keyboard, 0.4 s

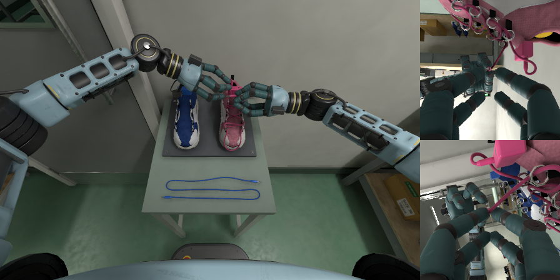R 85 366 394, -98 7 18, 3 98 -21, 1, tips 19 -9 131, 19 8 132, -19 6 131, -19 -6 131. L 38 342 415, 88 47 2, -3 2 100, 12, tips 19 14 131, 19 -14 131, -19 -14 131, -19 14 131. Base. Head 0 55. Camera 1370, 0 83 56, 100 0 0

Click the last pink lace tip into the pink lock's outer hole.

R> a6 r3 w1 i8 q7 l12 x1 L> a8 r8 w1 i15 q1 j3 x1
